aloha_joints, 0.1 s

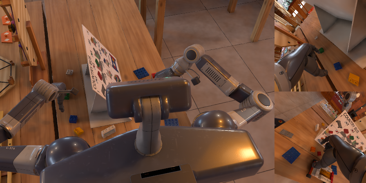R joints 57 75 -72 97 105 -85 -56, 436 -171 156, 7 -1 -100, -7 100 -1, 55, tips 15 -1 125, 15 95 125, 6 43 74, -10 40 65, -22 39 59. L joints 65 90 -95 103 68 -53 35, 522 258 112, 0 0 -100, -98 18 0, 48, tips 15 -3 124, 15 -90 125, 6 -43 74, -10 -40 66, -21 -39 59. Torso joints 485. Base. Camera -319 101 1129, 63 -13 -77, -21 -98 0
[1.143, 1.564, -1.660, 1.799, 1.185, -0.926, 0.615, 0.50, 0.015, -0.003, 0.124, 0.015, -0.090, 0.125, 0.006, -0.043, 0.074, -0.010, -0.040, 0.066, -0.021, -0.039, 0.059, 0.989, 1.315, -1.259, 1.686, 1.837, -1.490, -0.979, 0.57, 0.015, -0.001, 0.125, 0.015, 0.095, 0.125, 0.006, 0.043, 0.074, -0.010, 0.040, 0.065, -0.022, 0.039, 0.059, 0.485, 0.000, 0.000, 0.000]

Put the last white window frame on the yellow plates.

[1.141, 1.563, -1.661, 1.797, 1.184, -0.925, 0.615, 0.51, 0.015, -0.003, 0.124, 0.015, -0.090, 0.125, 0.006, -0.043, 0.073, -0.010, -0.040, 0.065, -0.020, -0.039, 0.059, 0.996, 1.283, -1.286, 1.872, 1.788, -1.422, -0.886, 0.57, 0.014, 0.000, 0.125, 0.015, 0.095, 0.125, 0.006, 0.044, 0.073, -0.010, 0.040, 0.066, -0.022, 0.039, 0.059, 0.485, 0.000, 0.000, 0.000]
